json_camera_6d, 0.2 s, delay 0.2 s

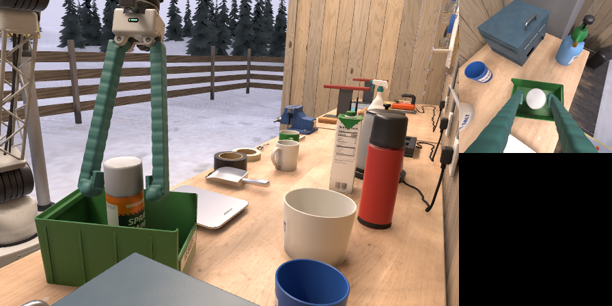R -184 58 591, -8 99 -7, -99 -7 11, 90. Camera 385, 3 -96 -28
{"arm": {"position": [-0.184, 0.058, 0.591], "rotation": [-0.109, -0.076, -0.991, -0.991, -0.068, 0.114], "gripper": 0.090}}

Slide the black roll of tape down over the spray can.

{"arm": {"position": [-0.171, -0.027, 0.600], "rotation": [-0.114, -0.061, -0.992, -0.991, -0.067, 0.118], "gripper": 0.137}}
